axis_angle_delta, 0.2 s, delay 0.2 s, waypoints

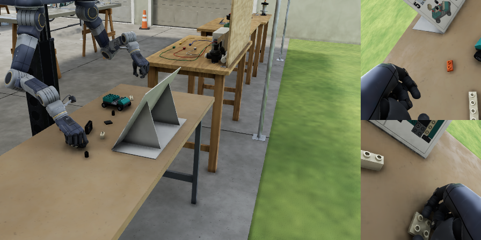R 512 -476 -5, 0 0 -100, 100 -8 0, 16, tips 17 25 106, 18 67 107, 6 44 71, -10 40 62, -21 40 56. L 442 171 113, 0 0 -100, -92 39 0, 13, tips 17 -27 107, 17 -67 108, 6 -43 74, -10 -40 66, -21 -39 59. Base. Camera 1379 -1465 684, -35 85 -40, 92 40 4

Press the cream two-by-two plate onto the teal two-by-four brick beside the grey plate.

right position: -0.1 0.2 0.9; rotation: 0.31 0.84 -0.44 0.3; gripper: 0.1; thumb: 0.1 1.2 -0.3; index: 0.2 -1.2 -0.4; middle: 0.0 0.0 -0.5; ring: 0.0 0.1 -0.4; little: 0.0 0.0 -0.3
left position: 0.0 0.0 0.0; rotation: 0.26 0.38 -0.89 0.6; gripper: 1.3; thumb: 0.0 0.0 0.0; index: -0.1 0.0 0.0; middle: 0.0 0.0 -0.1; ring: 0.0 0.0 -0.1; little: 0.0 0.0 0.0
base: 0.0 0.0 0.0
